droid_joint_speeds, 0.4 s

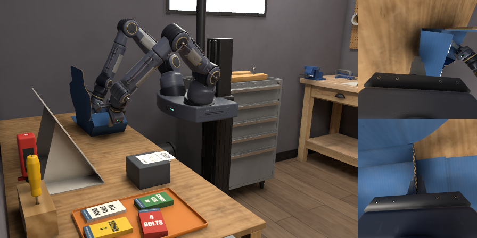R joints -22 57 -28 101 -30 0 36, 568 -163 18, 46 0 -89, 1 -100 0, 2. L joints 17 52 8 84 18 49 -23, 538 149 71, 2 -64 -77, 1 -77 64, 0. Torso joints 585. Base. Camera 974 1578 494, -47 -84 -26, -88 48 1

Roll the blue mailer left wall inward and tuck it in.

[0.00, 0.00, 0.00, 0.00, 0.00, 0.00, 0.00, 1.00, -0.04, -0.07, 0.01, 0.09, 0.02, -0.05, 0.06, 1.00, 0.000, 0.000, 0.000, -0.002]
